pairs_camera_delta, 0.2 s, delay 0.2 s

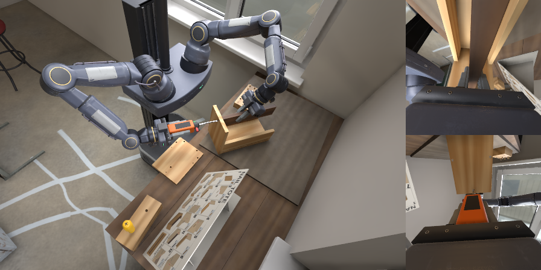R -74 -31 927, 95 -22 24, -31 -81 50, 42. L 158 -80 998, -60 56 57, 33 82 -47, 18. Base. Camera 970, 9 -53 -84

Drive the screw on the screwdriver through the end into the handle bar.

R: position x=+14 y=-6 z=+3 rotation rx=+1.0 ry=-0.4 rz=-0.4 grip=-10 | L: position x=-14 y=+3 z=-1 rotation rx=-0.8 ry=+0.0 rz=+0.7 grip=-18 | base forward=+0 left=+0 turn_left=+0.0
